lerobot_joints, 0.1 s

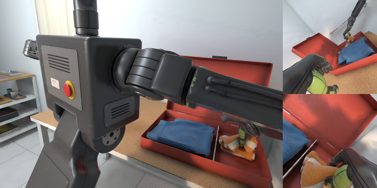R joints 59 76 -87 99 42 -16 42, 515 -374 87, 26 7 -96, 94 22 27, 12, tips 10 23 125, 22 48 125, 8 52 127, -12 53 121, -28 89 109. L joints 50 91 -72 126 144 -20 -75, 373 224 201, 26 -39 -88, -47 75 -47, 42, tips 15 -18 124, 21 -75 125, 4 -75 125, -13 -76 122, -28 -77 110. Torso joints 464. Base. Camera -253 -436 501, 73 61 -33, 65 -76 4
{"right_j1.pos": 59.5, "right_j2.pos": 76.1, "right_j3.pos": -86.9, "right_j4.pos": 99.2, "right_j5.pos": 42.2, "right_j6.pos": -16.0, "right_j7.pos": 42.4, "right_grip.pos": 13, "right_thumb_x.pos": 10.3, "right_thumb_y.pos": 23.4, "right_thumb_z.pos": 124.8, "right_index_x.pos": 21.9, "right_index_y.pos": 48.4, "right_index_z.pos": 125.0, "right_middle_x.pos": 8.2, "right_middle_y.pos": 52.4, "right_middle_z.pos": 127.0, "right_ring_x.pos": -12.1, "right_ring_y.pos": 52.7, "right_ring_z.pos": 121.4, "right_little_x.pos": -28.1, "right_little_y.pos": 88.9, "right_little_z.pos": 109.4, "left_j1.pos": 50.4, "left_j2.pos": 91.5, "left_j3.pos": -72.3, "left_j4.pos": 126.2, "left_j5.pos": 143.9, "left_j6.pos": -20.3, "left_j7.pos": -74.7, "left_grip.pos": 43, "left_thumb_x.pos": 14.9, "left_thumb_y.pos": -18.5, "left_thumb_z.pos": 124.5, "left_index_x.pos": 21.2, "left_index_y.pos": -75.0, "left_index_z.pos": 125.2, "left_middle_x.pos": 4.0, "left_middle_y.pos": -75.2, "left_middle_z.pos": 125.1, "left_ring_x.pos": -12.5, "left_ring_y.pos": -75.6, "left_ring_z.pos": 121.6, "left_little_x.pos": -27.6, "left_little_y.pos": -77.5, "left_little_z.pos": 109.6, "t1.pos": 464.1, "forward.pos": 0.0, "left.pos": 0.0, "turn_left.pos": 0.0}

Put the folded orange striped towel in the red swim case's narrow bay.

{"right_j1.pos": 57.7, "right_j2.pos": 76.0, "right_j3.pos": -87.2, "right_j4.pos": 99.0, "right_j5.pos": 41.3, "right_j6.pos": -16.0, "right_j7.pos": 42.9, "right_grip.pos": 0, "right_thumb_x.pos": 18.5, "right_thumb_y.pos": 59.9, "right_thumb_z.pos": 111.7, "right_index_x.pos": 18.7, "right_index_y.pos": 31.3, "right_index_z.pos": 116.4, "right_middle_x.pos": 5.3, "right_middle_y.pos": 39.5, "right_middle_z.pos": 120.5, "right_ring_x.pos": -11.8, "right_ring_y.pos": 49.7, "right_ring_z.pos": 119.7, "right_little_x.pos": -27.1, "right_little_y.pos": 88.4, "right_little_z.pos": 109.5, "left_j1.pos": 50.4, "left_j2.pos": 91.5, "left_j3.pos": -72.3, "left_j4.pos": 126.2, "left_j5.pos": 143.9, "left_j6.pos": -20.3, "left_j7.pos": -74.7, "left_grip.pos": 44, "left_thumb_x.pos": 15.0, "left_thumb_y.pos": -18.8, "left_thumb_z.pos": 124.5, "left_index_x.pos": 21.2, "left_index_y.pos": -74.9, "left_index_z.pos": 125.2, "left_middle_x.pos": 4.1, "left_middle_y.pos": -75.0, "left_middle_z.pos": 125.0, "left_ring_x.pos": -12.5, "left_ring_y.pos": -75.4, "left_ring_z.pos": 121.6, "left_little_x.pos": -27.5, "left_little_y.pos": -77.2, "left_little_z.pos": 109.6, "t1.pos": 464.1, "forward.pos": 0.0, "left.pos": 0.1, "turn_left.pos": 0.0}
